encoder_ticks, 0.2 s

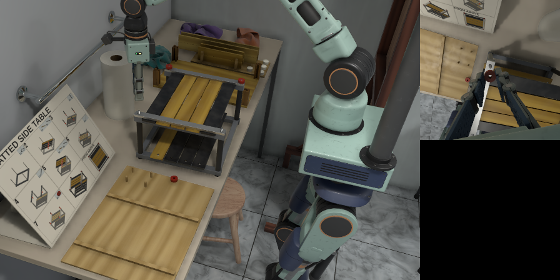R joints 15 44 23 80 -18 59 -18, 609 -1 266, 0 0 -100, 49 -87 0, 23. Torso joints 445. Camera 135 1094 1049, 17 -76 -63, -96 -27 7
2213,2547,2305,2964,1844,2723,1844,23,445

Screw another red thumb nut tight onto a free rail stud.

2242,2556,2353,2965,1805,2730,1648,18,445
